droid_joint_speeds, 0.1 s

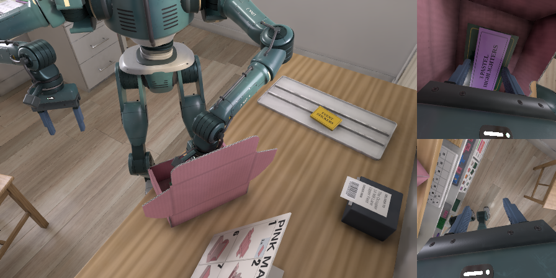R joints 68 68 -65 130 76 -92 59, 386 -259 160, 21 1 -98, 2 -100 0, 70. L joints 85 23 -104 75 92 -66 -20, 543 88 43, 5 -14 -99, -95 -31 0, 68. Torso joints 386. Base. Camera 1003 36 744, -65 11 -75, 17 99 0

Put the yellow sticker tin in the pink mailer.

[0.00, 0.01, 0.00, 0.01, 0.00, 0.01, 0.00, 0.37, 0.18, 0.08, 0.10, 0.18, 0.06, -0.20, 0.08, 0.38, 0.002, 0.000, 0.000, 0.00]
